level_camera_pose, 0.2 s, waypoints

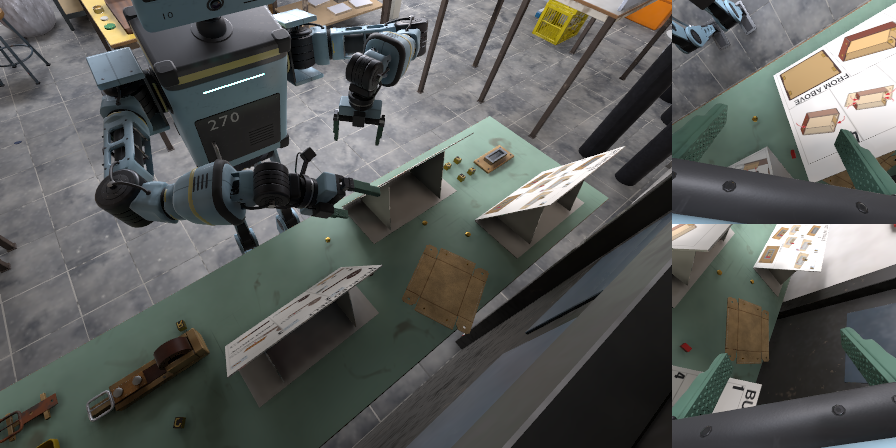R 68 596 451, 85 49 18, 51 -85 -10, 110. L 82 666 744, 0 100 0, 99 0 -13, 110. Base. Camera 1795, 3 83 55, 100 -3 0
R517649363585549518551415490110 L520667436500600500599500487110 B500500500

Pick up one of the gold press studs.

R512655365577558528564431465110
